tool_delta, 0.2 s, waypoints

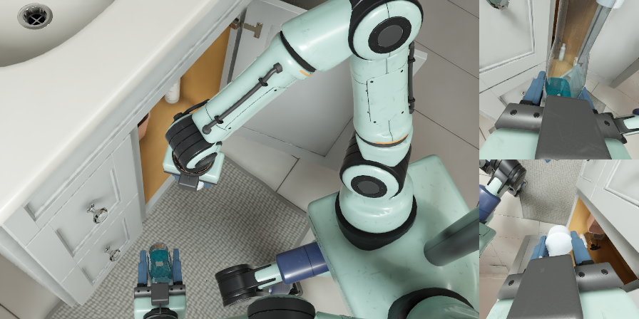R 33 861 365, 5 98 17, -98 1 21, 46. L -23 997 239, -8 29 95, 100 0 8, 54. Camera 1500, 13 90 42, 99 -14 0

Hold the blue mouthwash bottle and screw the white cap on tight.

R627504440494519452495 L500499500500500500494
